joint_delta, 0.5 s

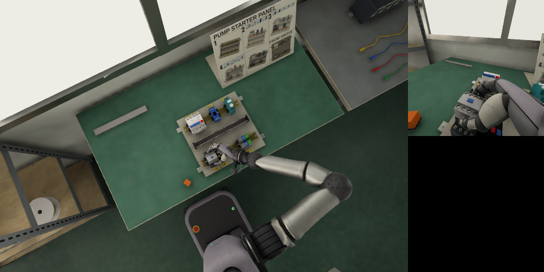R joints 155 71 -5 130 -28 2 -7, 418 -143 114, 0 71 -70, 100 0 0, 45, tips 12 9 105, 19 67 105, 4 67 105, -8 36 47. Torso joints 807. Base. Camera 358 -66 1204, 15 -8 -99, -47 -88 0

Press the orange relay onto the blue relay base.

R513389546525580560571514t501494500i500508500m500509500r500498507 B500500500
